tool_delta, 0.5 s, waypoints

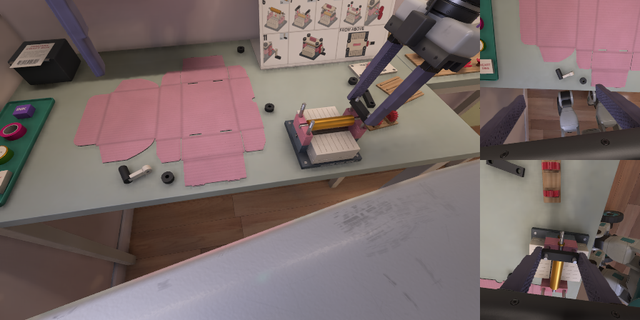R 254 289 318, -23 97 -7, 15 -3 -99, 65. L -244 145 214, 0 100 0, 94 0 33, 128. Base. Head -20 57. Camera 390, 0 84 55, 100 0 0

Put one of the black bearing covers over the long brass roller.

R503500514503503499490 L500500500 B500500500 E503498
